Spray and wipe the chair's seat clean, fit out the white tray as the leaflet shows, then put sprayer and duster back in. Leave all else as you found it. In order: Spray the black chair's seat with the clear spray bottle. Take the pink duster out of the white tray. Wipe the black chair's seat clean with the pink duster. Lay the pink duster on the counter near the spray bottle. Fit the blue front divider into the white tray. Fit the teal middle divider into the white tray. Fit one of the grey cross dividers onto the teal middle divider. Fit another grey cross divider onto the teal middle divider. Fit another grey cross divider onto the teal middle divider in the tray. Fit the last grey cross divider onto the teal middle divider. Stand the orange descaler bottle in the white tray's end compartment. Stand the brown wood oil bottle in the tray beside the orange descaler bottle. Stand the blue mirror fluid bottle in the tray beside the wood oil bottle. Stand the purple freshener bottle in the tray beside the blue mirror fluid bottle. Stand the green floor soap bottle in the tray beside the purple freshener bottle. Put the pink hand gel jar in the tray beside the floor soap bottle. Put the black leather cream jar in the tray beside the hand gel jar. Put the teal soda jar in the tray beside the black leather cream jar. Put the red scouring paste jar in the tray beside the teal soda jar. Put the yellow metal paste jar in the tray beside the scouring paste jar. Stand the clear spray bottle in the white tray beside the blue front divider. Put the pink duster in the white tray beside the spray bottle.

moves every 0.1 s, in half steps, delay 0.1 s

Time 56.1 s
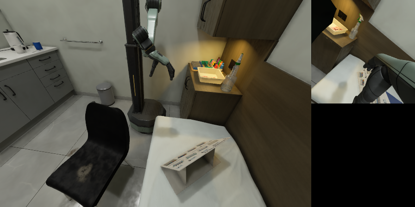C539 R512584427500600500599500489115t519487648i527625649m505626650r484626645e488564502

hold
R515500503504502499500
R538500509512508498500
R564500517522512498500
R585500521528514495500
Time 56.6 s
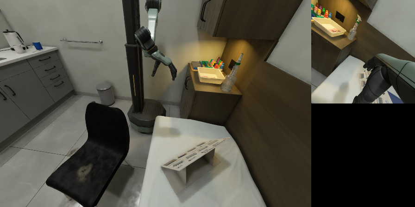C539 R517584429501600506599500485115t519487648i527625649m505626650r484626645e490564502

R598500522531518494500
R600500524533520492500
R600500526531518490500
R599500526530518488500
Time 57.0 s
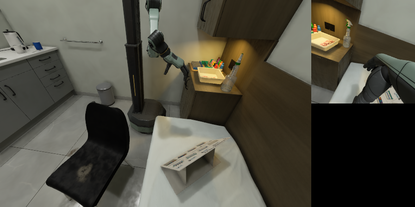C539 R539584435508595530596501472115t519487648i527625649m505626650r484626645e498563501

R599502526532520488500
R599502526530520486500
R599504526530520484500
R597504527530518484500
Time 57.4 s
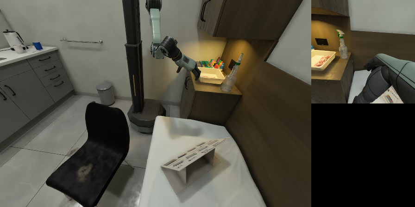C539 R562583441522584549591501459115t519487648i527625649m505626650r484626645e505563502

R588504524526516485500
R573502521520516486500
R545502514512512490500
R517500505505504495500
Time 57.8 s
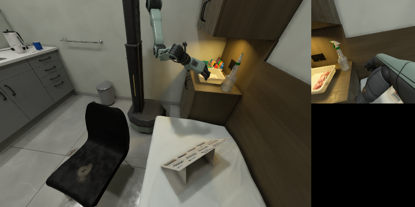C539 R580584447536571560586501449115t519487648i527625649m505626650r484626645e511565505

hold
hold
hold
hold
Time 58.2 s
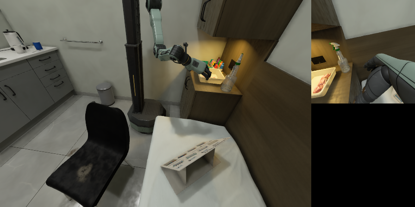C539 R581584447537570561585500448115t519487648i527625649m505626650r484626645e511565506

hold
Re500508500
Re500514498
R500498500e501516496
Re501516496
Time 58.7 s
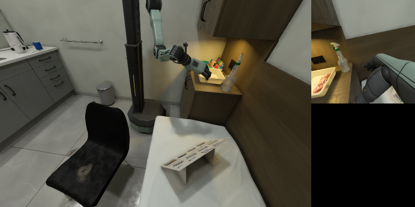C539 R581584447537570561585500448115t519487648i527625649m505626650r484626645e511567506

Re501518496
Re501522494
Re503524493
Re502526491
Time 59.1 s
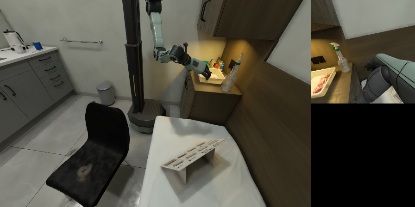C539 R581584447537570561585500448115t519487648i527625649m505626650r484626645e512571505

Re502528491
R500498502e502528489
Re502528489
Re504528487
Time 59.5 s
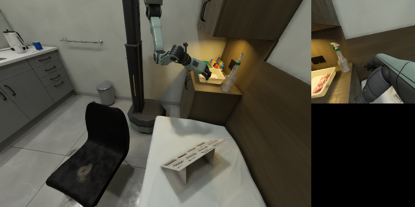C539 R581583447537570561585500448115t519487648i527625649m505626650r484626645e512577503

Re504528487
Re504528487
Re504528487
Re503526485
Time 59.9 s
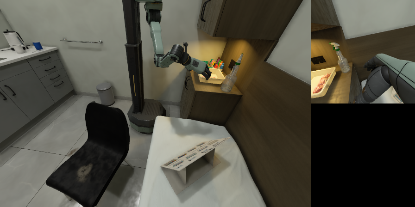C539 R581583447537570561585500448115t519487648i527625649m505626650r484626645e513584500

Re503526485
Re503526485
Re503526485
Re503526485
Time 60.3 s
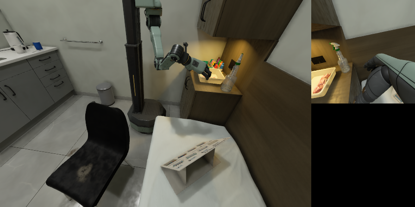C539 R581583447537570561585500448115t519487648i527625649m505626650r484626645e514590497

R500500500e503524485
Re503522485
Re503522485
Re503522485
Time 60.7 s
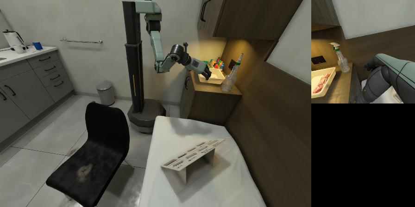C539 R581583447537570561585500448115t519487648i527625649m505626650r484626645e514595494

Re504518487
R500500500e502514489
Re501512494
Re501510494
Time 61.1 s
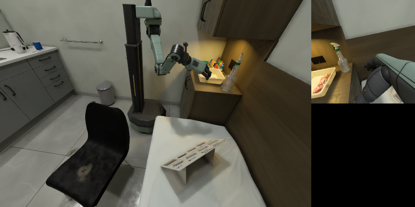C539 R581583447537570561585500448115t519487648i527625649m505626650r484626645e515599491

hold
R500502500e502506498
hold
hold
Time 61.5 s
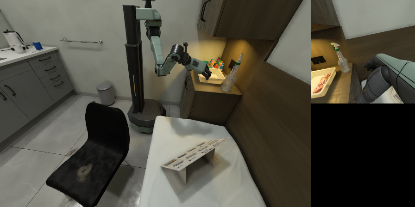C539 R581583447537570561585500448115t519487648i527625649m505626650r484626645e516600490

hold
hold
R521504504506500497500t500503501i500497501m500497500r500497500
R542506508511500494500t500507501i500493501m500493500r500493500
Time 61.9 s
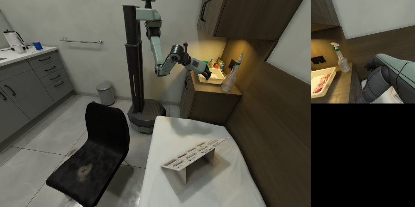C539 R582584447537570561585500448115t519487648i527625649m505626650r484626645e516601490

R559510509515500491500t500510501i500490501m500490500r500490500
R567510510517502491500t500511500i500490500m500489500r500489500
R574510513520502488500t500510500i500491500m500489500r500489500
R579512512522502486500t500510500i500490500m500489500r500489500
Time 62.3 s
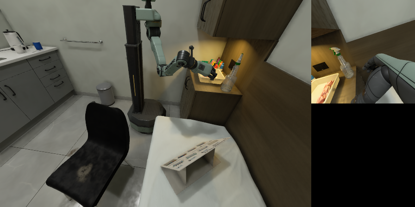C539 R595585450542559569585501448095t520499649i527613650m505614650r484614645e520601491

R583514511522502486500t500510500i500490500m500489500r500490500
R585512510522502486500t500511500i500490500m500490500r500495500
R585512510522502486500t500504500i500497500m500495500r500495500
R586514512522502486500t500503500i500497500m500496500r500495500
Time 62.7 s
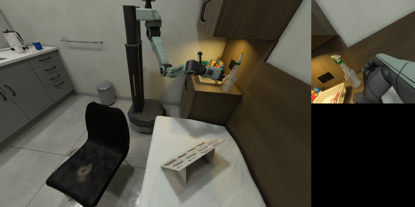C539 R614587452547542578585501448070t520512649i527601650m505601650r484603645e527601494

R584514513522502486500i500500499m500499500
R584514513522502486500t500508500i500496500m500498500r500498500
R584512515520502486500t500501500i500499500
R585512517520502488500t500503500i500497500m500498500
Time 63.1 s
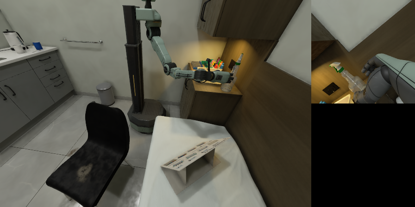C539 R633589455551523583585500448064t520516649i527598650m505598650r484599645e535598496

R585512521520504488500t500498500i500500499m499500500
R582510523518504488500i500501500m500501500
R570510528515502491500t500498500i500501500m500501500
R558506530511502492500
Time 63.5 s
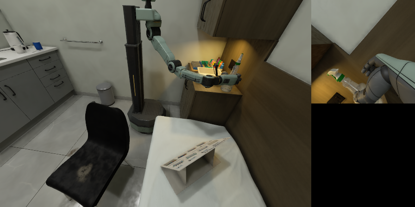C539 R651591460553506585585501447064t520515649i527598650m505598650r484599645e544593497

R547504532507502495500
R539502533504502497500
R531502535
R525500534502500500500
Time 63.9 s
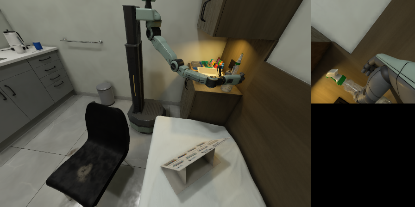C539 R661592467553500585585500447065t520514649i527598650m505598650r484599645e550592501

R514500522
hold
hold
hold
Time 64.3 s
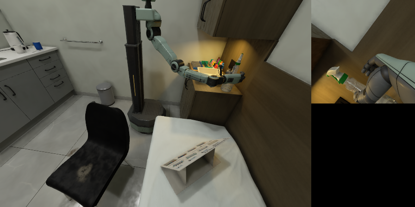C539 R664592471553500585585500447065t520514649i527598650m505598650r484599645e552594504

R509496515498500500500t500502500i500498500m500498500r500498500
R518494531t500505500i500495500m500495500r500495500
R521496537i500495500m500495500
R521500535t500505500i500495500m500495500r500495500
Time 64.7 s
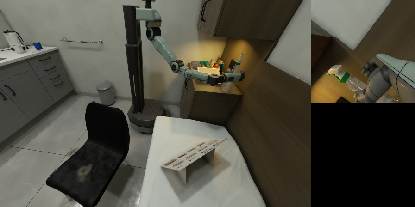C539 R666591475553500585585500447059t520517649i527595650m505595650r484596645e552596506

R520500531t500504500i500495500m500495500r500495500
R517500527t500504500i500495500m500495500r500495500
R512500518t500504500i500495500m500495500r500495500
Rt500504500i500495500m500495500r500495500
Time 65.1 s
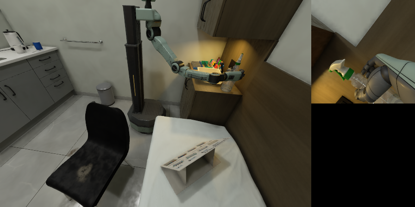C539 R670591482553500585585500447048t520522649i527589650m505589650r484590645e554599510

Rt500504500i500495500m500495500r500495500
Rt500504500i500495500m500495500r500495500
Rt499500500i500495500m500495500r500495500
Ri500495500m500495500r500495500
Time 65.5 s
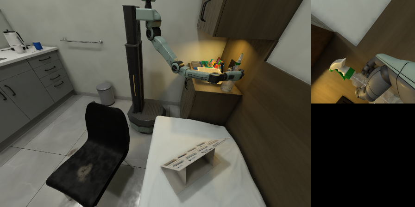C539 R671591482553500585585500447038t520525649i527583650m505583650r484584645e554599510

Ri500495500m500495500r500495500
Ri500495500m500495500r500500499
Ri500495500m500495500r500501500
Ri500495500m500499500
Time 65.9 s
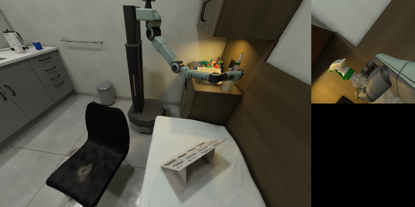C539 R671591482553500585585500447035t519523649i527577650m505577650r484581645e554599510

Rt500507499i500499499m500499499
Rt501514498i500497499m500498499r500498500
Rt501519496i500494497m500496498r500497499
Ri500492498m500495498
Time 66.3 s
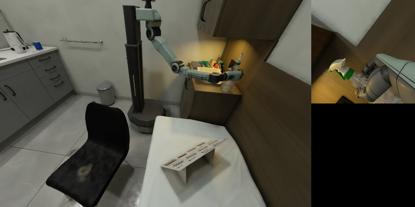C539 R671591482553500585585500447033t520526649i527577650m505578650r484581646e554599510

R500500500500502500500t501517497i500490498m500493498r500497499
R498498500500508500500i500490498
R496496503500516500500
R495492505500524500500
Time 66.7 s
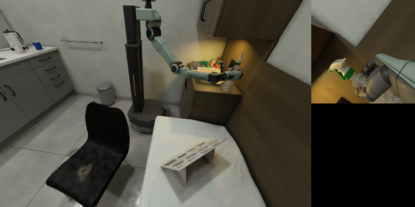C539 R671591482557501582582500443031t519526649i527576650m505577650r484581645e553601511

R495490505500528500500
R495490505500532500500
R495492505500532500500
R495494507502532498500
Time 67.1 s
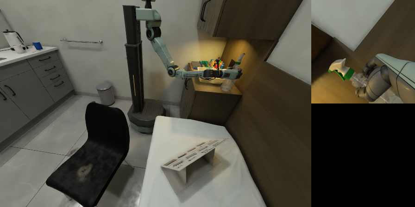C539 R670590482574501568568500426031t519526649i527575650m505577650r484581645e547613521

R495496507502532498500
R495498507500532500500
R495496507500532500500
R497498507500530498500
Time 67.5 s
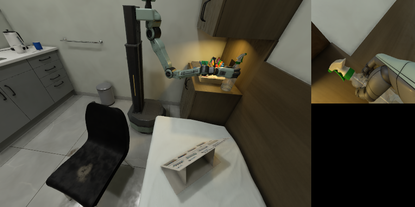C539 R670589482588501547547500412031t519526649i527575650m505577650r484581645e542622531

R498498509500528498500
R499498506500528500500
R499498506500526500500
R499498506500524500500
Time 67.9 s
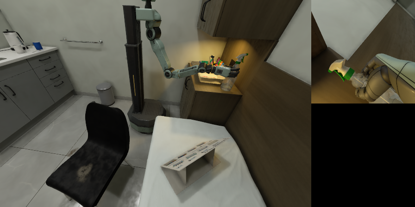C539 R669589482596501527527500404031t519526649i527575650m505577650r484580645e540626539

R499500506502522500500
R499498504502522500500
R499500504500524500500
R499498506500524500500
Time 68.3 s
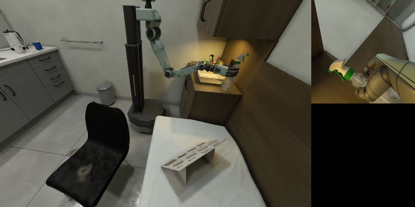C539 R669589483599501510510500401031t519526649i527575650m505577650r484580645e540628544

R499500506500526500500
R501500504500526500500
R501500506500528500500
R501500506500530500500
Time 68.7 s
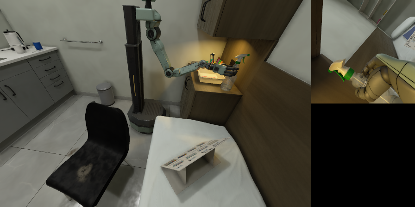C539 R669589483600500491491500400031t519526649i527575650m505577650r484580645e542628549

R501502506500532500500
R501502506500532500500
R503502507500532500500
R503506507500532500500
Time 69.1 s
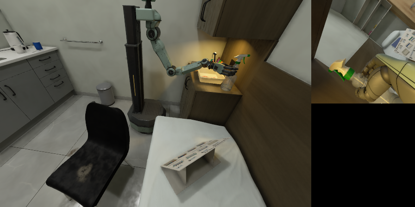C539 R669589483595500468468500405031t519526649i527575650m505577650r484580645e548626553

R503506506500530500500
R501506504502524500500
R500502502502514500500
hold
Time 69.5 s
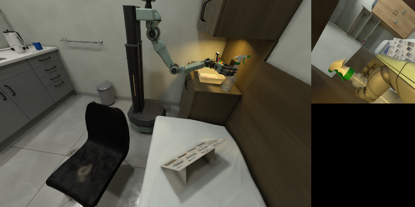C539 R669591484586500450450500414031t519526649i527575650m505577650r484580645e555622556

hold
Rt501516497i500492497r500499500
R500500502t500507499i500496499m500498499
Rt500499500i500501500m500501500r500501500
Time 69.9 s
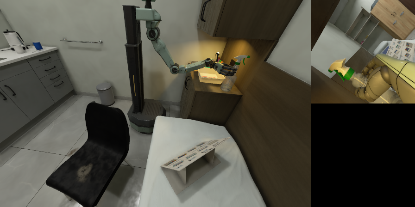C539 R669591484586500449449500414031t519526649i527575650m505576650r484581645e556621556

hold
Ri500501500m500501500r500501500
Rt500499500i500501500m500501500r500501500
Rt500498500i500502500m500502500r500502500
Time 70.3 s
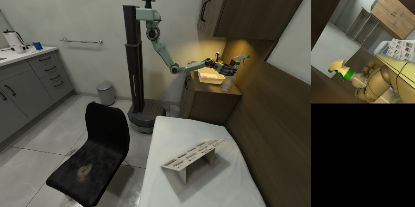C539 R669591484586500449449500414035t519524649i527577650m505578650r484582645e556621557

R496500503t500495500i500507500m500506500r500506500
R476500515t500494500i500512500m500511500r500509500
R456500527t500492500i500514500m500513500r500511500
R450498528500494500500t500491500i500513500m500513500r500511500
